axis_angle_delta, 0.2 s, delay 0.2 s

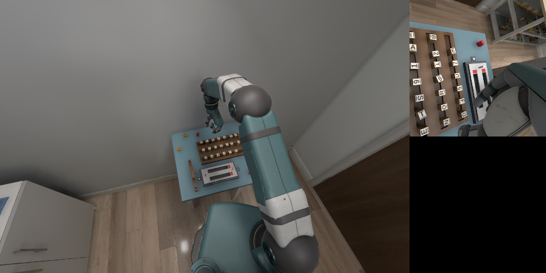R 522 289 198, -8 36 -93, -47 -83 -29, 20, tips 15 22 124, 15 71 125, 6 43 74. Base. Head 14 56. Camera 9 191 899, 54 14 -83, 25 -97 0

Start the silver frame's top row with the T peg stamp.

position: 0.9 2.8 -6.2; rotation: -0.55 -0.08 -0.83 19.7; thumb: 0.0 0.0 0.0; index: 0.0 0.0 0.0; middle: 0.0 0.0 0.0
